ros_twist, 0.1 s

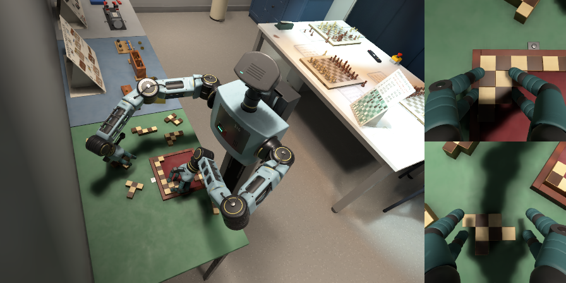R 495 -264 62, -49 -19 -85, -37 93 0, 87, tips 19 -52 131, 19 51 131, -19 51 131, -19 -51 131. L 367 -14 41, 52 -12 -85, -22 -97 0, 32, tips 19 26 130, 19 -22 129, -19 -31 131, -19 32 131. Base. Camera 737 450 1101, -49 -42 -76, -79 59 18

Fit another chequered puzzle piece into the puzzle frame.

right_twist: {linear: {x: 0.000, y: 0.000, z: 0.000}, angular: {x: 0.00, y: 0.00, z: 0.00}}
right_gripper: {position: 0.087}
right_thumb: {thumb_x: 0.000, thumb_y: 0.000, thumb_z: 0.000}
right_index: {index_x: 0.000, index_y: 0.000, index_z: 0.000}
right_middle: {middle_x: 0.000, middle_y: 0.000, middle_z: 0.000}
right_ring: {ring_x: 0.000, ring_y: 0.000, ring_z: 0.000}
left_twist: {linear: {x: 0.000, y: 0.000, z: 0.000}, angular: {x: 0.00, y: 0.00, z: 0.00}}
left_gripper: {position: 0.035}
left_thumb: {thumb_x: 0.000, thumb_y: 0.031, thumb_z: 0.000}
left_index: {index_x: 0.000, index_y: -0.032, index_z: 0.011}
left_middle: {middle_x: 0.000, middle_y: -0.032, middle_z: 0.006}
left_ring: {ring_x: 0.000, ring_y: 0.037, ring_z: 0.007}
cmd_vel: {linear: {x: 0.000, y: 0.000}, angular: {z: 0.00}}
